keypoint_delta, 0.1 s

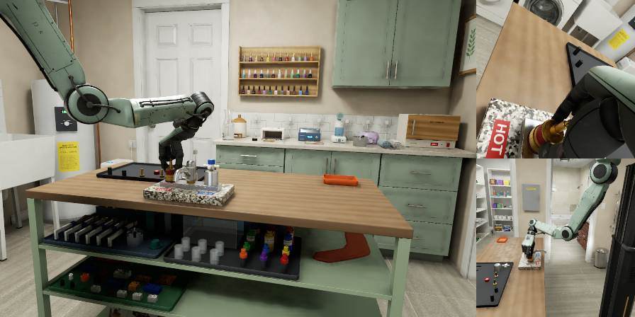R -234 230 1082, 0 100 0, -81 0 58, 17, tips 20 31 149, 20 81 150, 8 54 76, -14 52 67. Base. Camera 1143, 0 17 99, 100 -2 0

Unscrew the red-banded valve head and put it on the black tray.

R500500500487499508512499491t501507499i501494498m500500499r500500500 B500500500
